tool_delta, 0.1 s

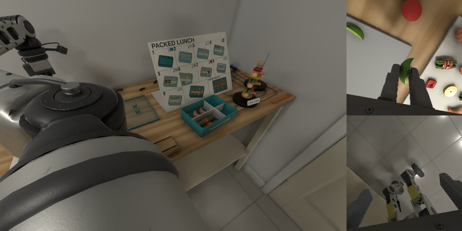R 391 157 -175, 0 100 0, 1 0 -100, 110. L -444 293 455, 10 99 -12, 67 -16 -72, 17. Base. Head 59 43. Camera 426, 0 68 74, 100 0 0

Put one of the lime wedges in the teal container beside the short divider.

R500500500 L537541500498501501499 B500500500
